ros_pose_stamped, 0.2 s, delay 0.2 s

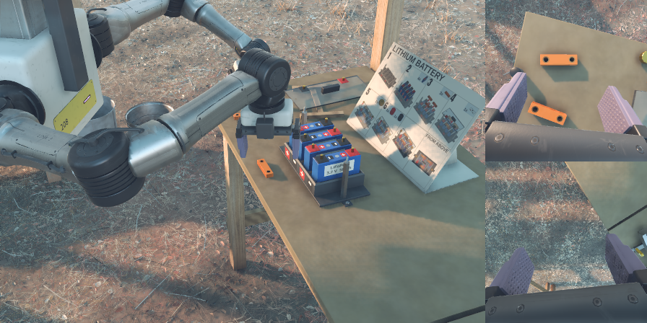R 597 -154 1218, 5 6 -100, 100 6 5, 94. L 377 603 969, -33 50 -80, 83 55 0, 94. Base. Camera 753 -1055 1843, -19 79 -58, 98 21 -3
right_pose: {position: {x: 0.5972, y: -0.1544, z: 1.2183}, orientation: {x: -0.685, y: -0.728, z: -0.038, w: 0.002}}
right_gripper: {position: 0.0940}
left_pose: {position: {x: 0.3766, y: 0.6027, z: 0.9695}, orientation: {x: -0.448, y: -0.836, z: -0.151, w: 0.280}}
left_gripper: {position: 0.0937}
base: {forward: 0.0000, left: 0.0000, turn_left: 0.000}

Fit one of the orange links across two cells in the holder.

right_pose: {position: {x: 0.5971, y: -0.1545, z: 1.2182}, orientation: {x: -0.685, y: -0.728, z: -0.038, w: 0.002}}
left_pose: {position: {x: 0.3440, y: 0.6327, z: 0.9232}, orientation: {x: -0.375, y: -0.871, z: -0.126, w: 0.292}}
base: {forward: 0.0001, left: -0.0002, turn_left: 0.000}
